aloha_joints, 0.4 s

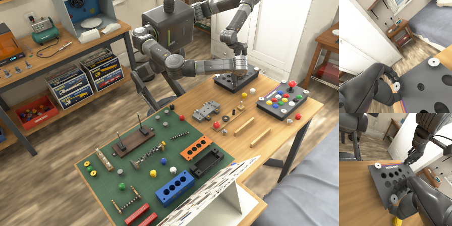R joints 93 8 -79 52 116 -89 -80, 542 24 864, 0 0 -100, -58 82 0, 29, tips 15 25 124, 23 68 125, 6 68 125, -10 41 66, -21 39 60. L joints 123 32 -120 117 95 -103 169, 416 218 863, 0 0 -100, 1 -100 0, 29, tips 15 -25 125, 24 -69 125, 6 -69 125, -10 -40 66, -21 -39 60. Torso joints 193. Base. Camera 1192 -866 1735, -59 40 -70, 63 77 -10
[2.148, 0.550, -2.094, 2.040, 1.654, -1.796, 2.943, 0.30, 0.015, -0.025, 0.125, 0.024, -0.069, 0.125, 0.006, -0.069, 0.125, -0.010, -0.040, 0.066, -0.021, -0.039, 0.060, 1.624, 0.132, -1.373, 0.906, 2.020, -1.554, -1.405, 0.30, 0.015, 0.025, 0.124, 0.023, 0.068, 0.125, 0.006, 0.068, 0.125, -0.010, 0.041, 0.066, -0.021, 0.039, 0.060, 0.193, 0.000, 0.000, 0.000]

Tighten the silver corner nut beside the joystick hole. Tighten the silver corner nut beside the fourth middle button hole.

[2.146, 0.550, -2.094, 2.038, 1.655, -1.797, 2.938, 0.20, 0.015, -0.031, 0.125, 0.024, -0.064, 0.125, 0.006, -0.064, 0.125, -0.010, -0.040, 0.065, -0.021, -0.039, 0.060, 1.625, 0.131, -1.376, 0.905, 2.017, -1.553, -1.401, 0.21, 0.015, 0.030, 0.124, 0.023, 0.065, 0.125, 0.006, 0.063, 0.125, -0.010, 0.041, 0.066, -0.021, 0.039, 0.060, 0.193, 0.000, 0.000, 0.000]
